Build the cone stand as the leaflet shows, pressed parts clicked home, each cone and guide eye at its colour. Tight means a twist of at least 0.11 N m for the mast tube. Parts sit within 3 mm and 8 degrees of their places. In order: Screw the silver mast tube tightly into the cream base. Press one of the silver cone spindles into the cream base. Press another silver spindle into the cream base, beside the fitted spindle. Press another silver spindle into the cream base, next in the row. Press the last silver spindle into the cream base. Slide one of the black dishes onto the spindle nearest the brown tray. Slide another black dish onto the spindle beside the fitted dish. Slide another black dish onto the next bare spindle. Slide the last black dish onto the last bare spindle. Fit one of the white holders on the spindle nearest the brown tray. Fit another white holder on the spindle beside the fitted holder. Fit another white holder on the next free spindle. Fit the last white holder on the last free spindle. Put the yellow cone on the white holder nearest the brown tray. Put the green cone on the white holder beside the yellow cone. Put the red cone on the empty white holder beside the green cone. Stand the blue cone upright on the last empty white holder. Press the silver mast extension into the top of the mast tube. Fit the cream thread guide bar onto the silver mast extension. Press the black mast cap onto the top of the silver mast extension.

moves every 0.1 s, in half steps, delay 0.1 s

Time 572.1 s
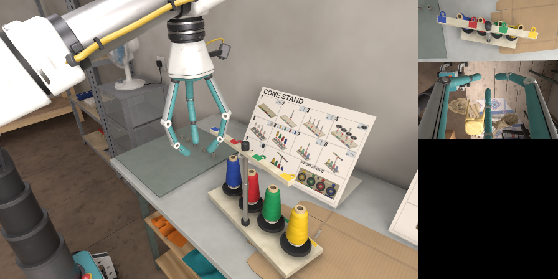C530 R493571368500600500519500402038t500474699i522513699m478512699e428523312

hold
hold
hold
hold
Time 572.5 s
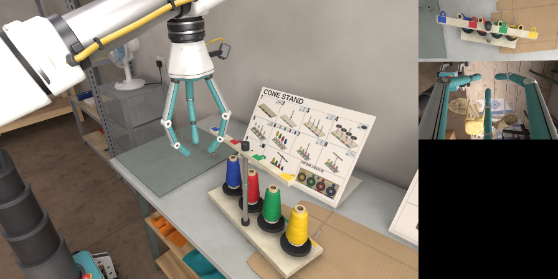C530 R493571368500600500519500402038t500474699i522513699m478512699e428523312

done
